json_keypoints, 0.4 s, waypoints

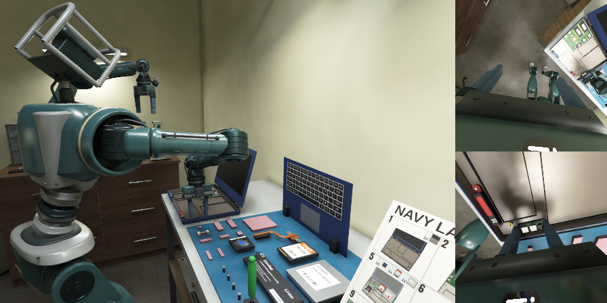R 375 -191 25, -8 -15 -99, 87 -50 0, 47. L 472 250 406, 0 0 -100, 0 -100 0, 110. Base. Camera -309 -879 490, 76 61 -21, 62 -78 -1
{"right": {"points": [384.7, -173.4, 143.3, 346.3, -174.5, 24.8, 403.9, -207.8, 25.1]}, "left": {"points": [471.7, 249.7, 526.3, 471.8, 184.6, 406.3, 471.6, 314.6, 406.3]}, "base": [0.0, 0.0, 0.000]}

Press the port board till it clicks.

{"right": {"points": [385.3, -173.7, 154.5, 346.7, -174.5, 36.1, 404.4, -207.9, 36.3]}, "left": {"points": [471.9, 249.7, 525.5, 472.0, 184.6, 405.5, 471.8, 314.6, 405.5]}, "base": [0.1, 0.3, 0.000]}
